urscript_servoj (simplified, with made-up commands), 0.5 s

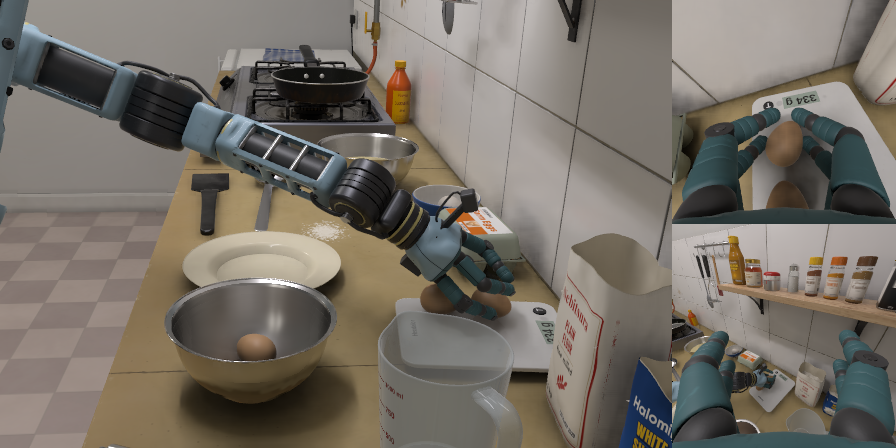R joints 56 42 -9 126 -118 72 -74, 515 -162 513, 83 55 -11, 56 -83 5, 112, tips 19 -66 131, 19 66 131, -19 66 131, -19 -66 131. L joints 65 8 -75 41 -152 30 -53, 767 76 59, 81 -15 -57, -27 -95 -14, 10, tips 19 15 128, 19 -11 127, -19 -26 131, -19 27 131. Torso joints 719. Camera 470 -723 474, 10 92 -37, 100 -9 3
right: servoj([0.9714, 0.7322, -0.1528, 2.1984, -2.0597, 1.2617, -1.2844])
right: rq_move(0)
right: set_thumb([0.019, -0.066, 0.131])
right: set_index([0.019, 0.066, 0.131])
right: set_middle([-0.019, 0.066, 0.131])
right: set_ring([-0.019, -0.066, 0.131])
left: servoj([1.1382, 0.1336, -1.3170, 0.7086, -2.6549, 0.5277, -0.9278])
left: rq_move(232)
left: set_thumb([0.019, 0.015, 0.128])
left: set_index([0.019, -0.011, 0.127])
left: set_middle([-0.019, -0.026, 0.131])
left: set_ring([-0.019, 0.027, 0.131])
set_torso([0.719])

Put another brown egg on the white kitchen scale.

right: servoj([0.9723, 0.7313, -0.1542, 2.1960, -2.0601, 1.2612, -1.2854])
left: servoj([1.1398, 0.1334, -1.3172, 0.7057, -2.6485, 0.5276, -0.9334])
left: rq_move(201)
left: set_thumb([0.019, 0.024, 0.130])
left: set_index([0.019, -0.021, 0.130])
left: set_middle([-0.019, -0.021, 0.130])
left: set_ring([-0.019, 0.021, 0.130])
